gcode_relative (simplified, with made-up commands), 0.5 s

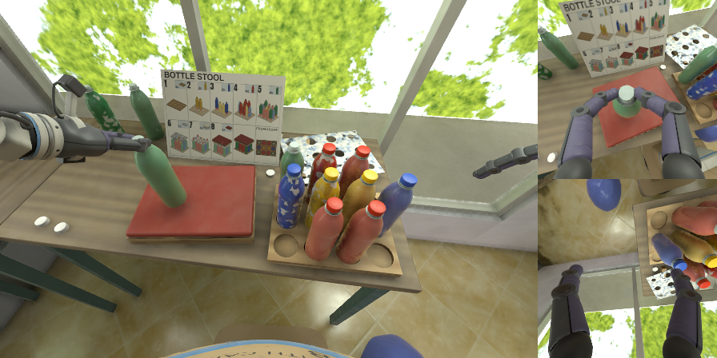R 331 -403 1127, 14 -5 -99, 29 96 0, 126, tips 0 -74 146, 0 74 147. L 433 280 1104, 73 -22 -64, -29 -96 -1, 19, tips 0 17 146, 0 -19 146. Base. Head 2 49. Camera 96 3 1393, 65 3 -76, 4 -100 0

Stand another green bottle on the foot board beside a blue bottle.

T1 G91 G1 X0.0 Y-0.4 Z-0.1
T2 G91 G1 X-30.3 Y-116.4 Z0.6 A0.0 B-0.3 C-19.1 S4.5
